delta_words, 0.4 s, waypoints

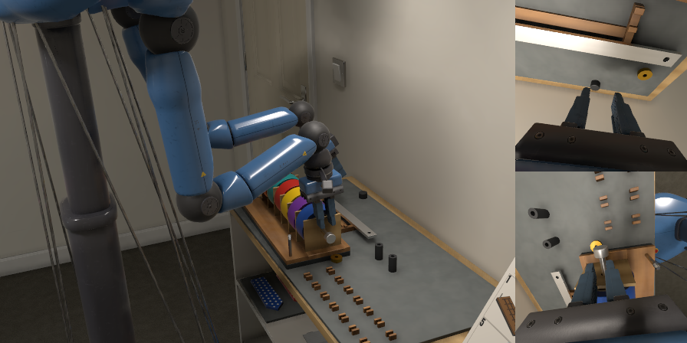R 123 691 1387, 10 99 2, -95 10 -31, 18. L 194 706 1749, 46 88 14, -31 1 95, 37. Base. Camera 814, -2 37 93, 100 7 0

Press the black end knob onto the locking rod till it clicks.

R right 1 up 8 near 2 tipaway 0 L right 68 down 41 away 11 tipaway 2 tipright 5 B500500500
